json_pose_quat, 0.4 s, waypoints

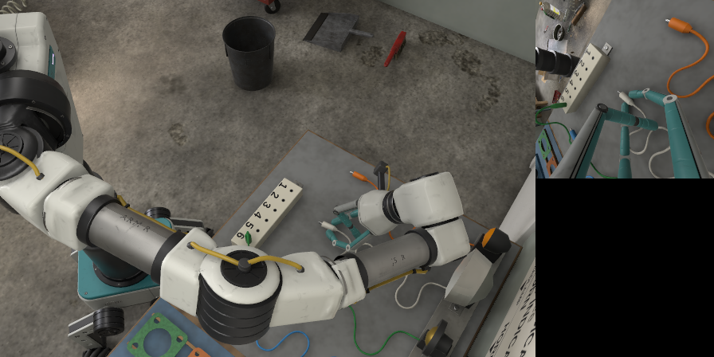R 549 -236 16, -42 36 -83, 64 -53 -56, 43, tips 0 53 154, 14 8 200, -13 8 199. Base. Camera 368 -678 935, 7 54 -84, 98 -20 -5
{"arm": {"position": [0.549, -0.236, 0.016], "rotation": [0.264, -0.866, -0.407, 0.121], "gripper": 0.043, "thumb": [0.000, 0.053, 0.154], "index": [0.014, 0.008, 0.200], "middle": [-0.013, 0.008, 0.199]}, "base": [0.000, 0.000, 0.000]}

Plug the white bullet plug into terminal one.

{"arm": {"position": [0.547, -0.236, 0.011], "rotation": [0.262, -0.866, -0.407, 0.122], "gripper": 0.022, "thumb": [0.000, 0.053, 0.155], "index": [-0.002, 0.004, 0.194], "middle": [0.000, 0.005, 0.195]}, "base": [0.000, 0.000, 0.001]}
